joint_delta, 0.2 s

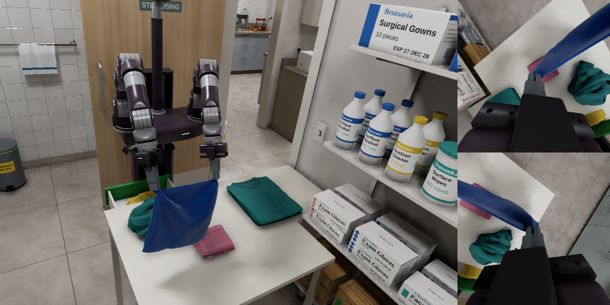R joints 8 27 17 75 9 37 -58, 609 -250 1187, 41 3 -91, 64 -72 26, 4. L joints -23 33 19 66 -10 40 -16, 597 -9 1162, 38 -4 -92, -66 -71 -24, 2. Torso joints 839. Base. Camera 1437 -533 1815, -72 49 -48, 51 85 10

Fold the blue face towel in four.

R472477509526453474555497 L519477504518474503495498 B500500500
